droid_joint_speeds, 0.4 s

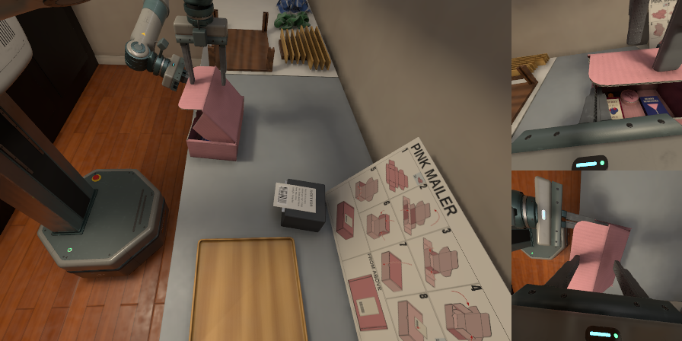R joints 110 5 -115 86 112 -70 -13, 611 47 208, 2 -1 -100, 100 -6 2, 83. L joints 71 37 -110 130 -7 -88 105, 622 131 110, 91 -8 -42, -7 -100 3, 3. Torso joints 723. Base. Camera 685 -613 660, 9 58 -81, 100 -6 6

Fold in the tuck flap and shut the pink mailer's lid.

[-0.28, -0.12, 0.02, -0.63, 0.25, -0.26, -0.49, 0.49, 0.00, 0.00, 0.00, 0.00, 0.00, 0.00, 0.00, 1.00, -0.001, 0.000, 0.000, 0.000]
